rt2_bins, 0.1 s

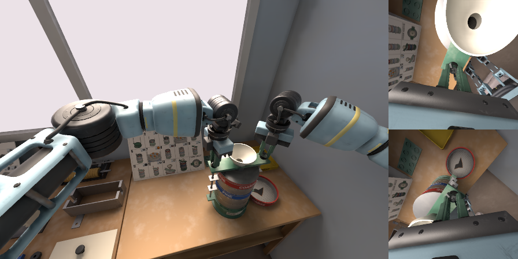R 493 -273 313, 1 0 -100, -51 -86 -1, 16. L 451 -72 312, 0 0 -100, -93 -37 0, 16. Base. Camera 106 1 695, 82 1 -57, 1 -100 0

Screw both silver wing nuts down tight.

0 128 128 128 128 128 117 255 128 128 128 128 128 117 254 128 128 128
